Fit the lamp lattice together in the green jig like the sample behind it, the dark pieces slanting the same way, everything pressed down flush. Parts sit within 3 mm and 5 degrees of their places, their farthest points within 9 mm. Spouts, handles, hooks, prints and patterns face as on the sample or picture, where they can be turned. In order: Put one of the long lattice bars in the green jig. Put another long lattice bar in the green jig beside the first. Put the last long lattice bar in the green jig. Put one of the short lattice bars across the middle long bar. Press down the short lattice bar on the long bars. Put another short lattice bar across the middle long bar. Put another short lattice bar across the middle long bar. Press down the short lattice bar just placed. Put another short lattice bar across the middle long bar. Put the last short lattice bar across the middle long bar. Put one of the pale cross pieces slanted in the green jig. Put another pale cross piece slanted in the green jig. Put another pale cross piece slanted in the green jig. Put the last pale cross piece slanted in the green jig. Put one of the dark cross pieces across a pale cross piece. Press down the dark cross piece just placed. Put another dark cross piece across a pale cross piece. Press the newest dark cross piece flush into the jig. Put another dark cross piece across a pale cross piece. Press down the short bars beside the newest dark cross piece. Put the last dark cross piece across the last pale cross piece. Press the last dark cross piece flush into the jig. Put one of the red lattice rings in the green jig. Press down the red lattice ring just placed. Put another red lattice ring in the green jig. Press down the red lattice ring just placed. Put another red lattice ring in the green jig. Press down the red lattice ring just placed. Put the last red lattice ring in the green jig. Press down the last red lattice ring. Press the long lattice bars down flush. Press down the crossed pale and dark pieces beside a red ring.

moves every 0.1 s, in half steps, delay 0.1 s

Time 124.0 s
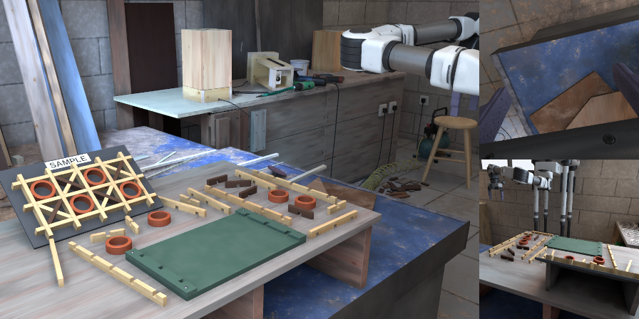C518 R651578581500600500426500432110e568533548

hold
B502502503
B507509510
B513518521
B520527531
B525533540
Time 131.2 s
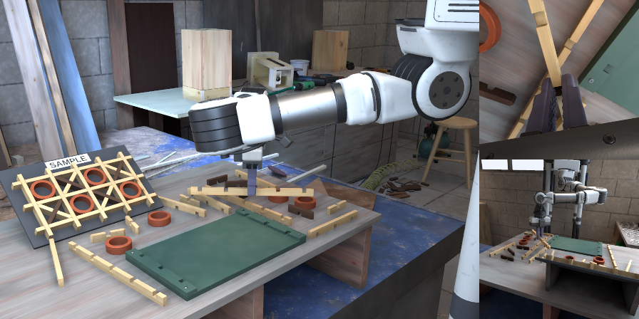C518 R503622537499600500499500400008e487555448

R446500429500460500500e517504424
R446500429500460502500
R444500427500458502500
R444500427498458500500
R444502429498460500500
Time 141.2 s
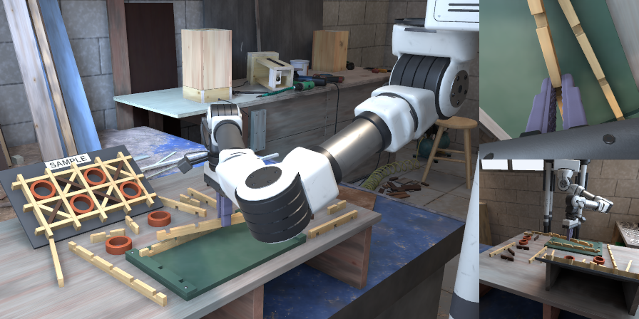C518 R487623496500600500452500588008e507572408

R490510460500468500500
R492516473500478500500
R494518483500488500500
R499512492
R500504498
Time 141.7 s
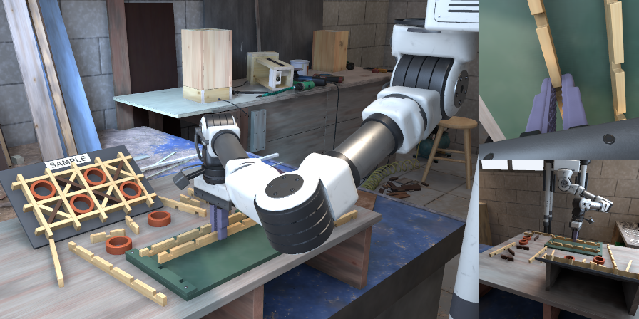C518 R485626487500600500433500574008e513573401

R500500500500500500500
hold
R500500500
R500502500
R500504500
R500508500
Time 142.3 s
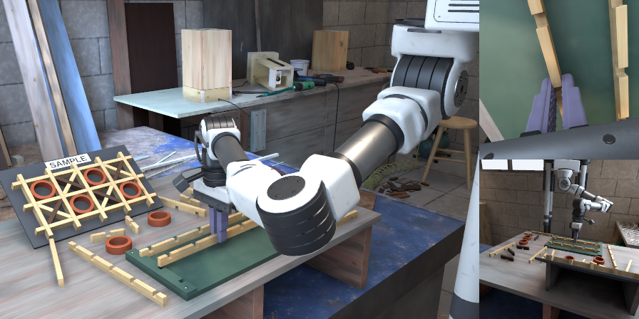C518 R485627486500600500432500574008e514573401

R500510500
R500512500
R500514500
R500510500
hold
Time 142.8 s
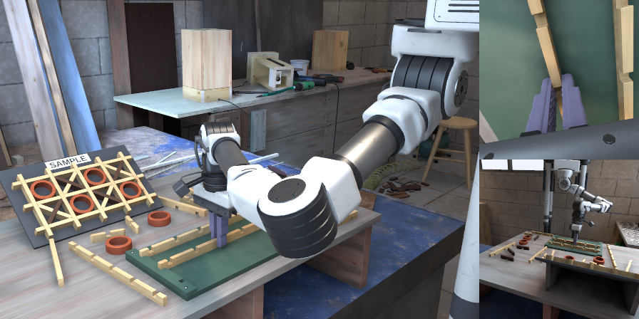C518 R485630486500600500432500574008e514574401

hold
R500502502500500500511
hold
hold
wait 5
R500478500
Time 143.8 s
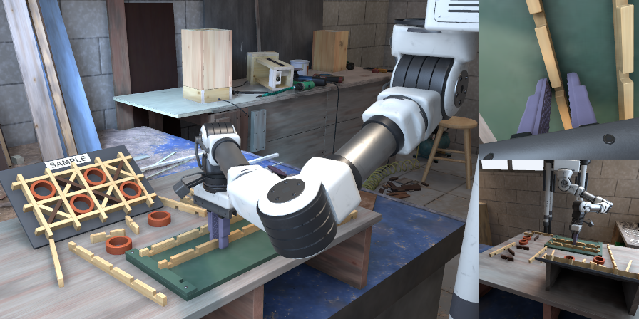C518 R485630487500600500432500574019e514574401

R498458498500502500500
R483454491500514500500
R468468485500526500503
R457482479500534500500
R455490477500538500500
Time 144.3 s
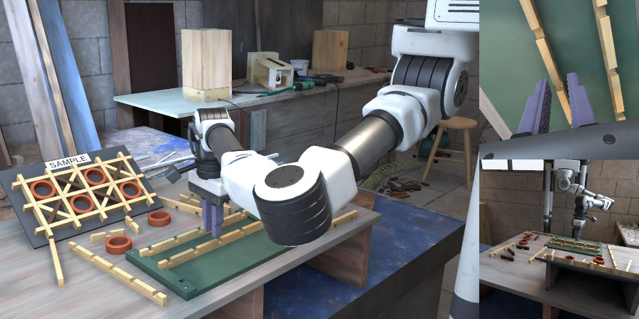C518 R479622484500600500444500583019e512568400

R453494477500540500500
R453496479500538500500
R453498479500538500500
R453500477500538500500
R453500477500540500500
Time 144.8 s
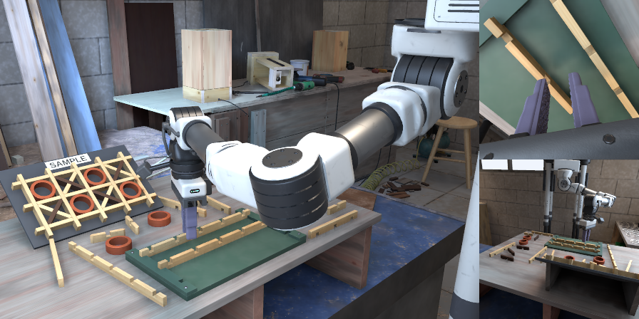C518 R469621479500600500472500596022e511563399

R453500477500540500500
R453498479500538502500
R455498479500538502500
R455500479500538500500
R453500477500540500500
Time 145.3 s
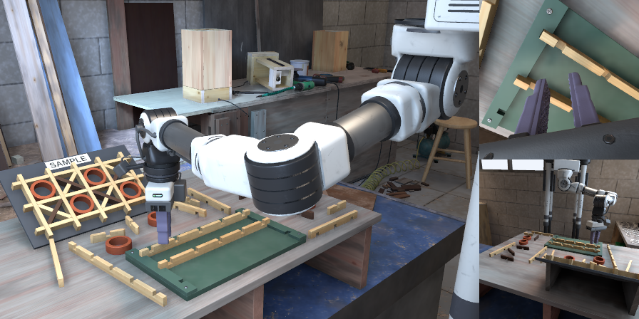C518 R457621473500600499506501600022e509558399

R453500479502540500500
R455500479502540500500
R455502477500538502500
R453504477500538502500
R453506479500538502500
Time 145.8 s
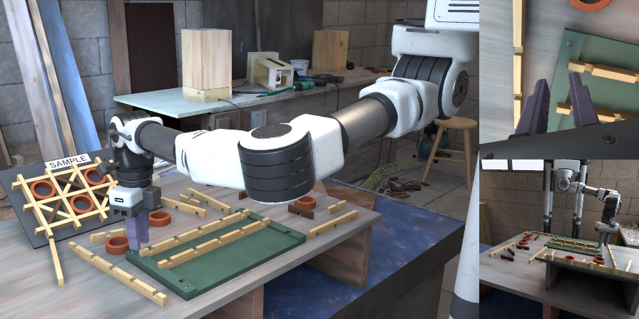C518 R444621467500600500543500590022e506555401

R453508479500538500500
R458510480500536500500
R464514483500530502500
R477518489500520502500
R487520494500510500500
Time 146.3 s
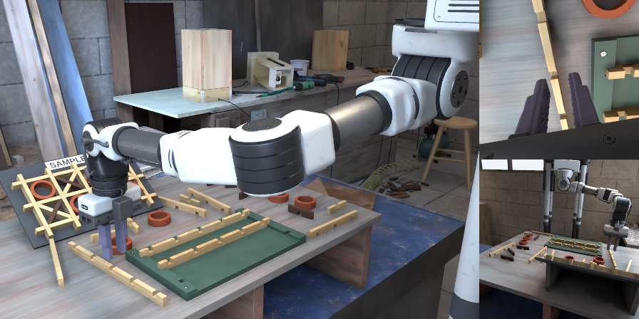C518 R435624462500600500566500575022e503554404

R494514497500504500500
R498506500
hold
hold
R502518498e504518501
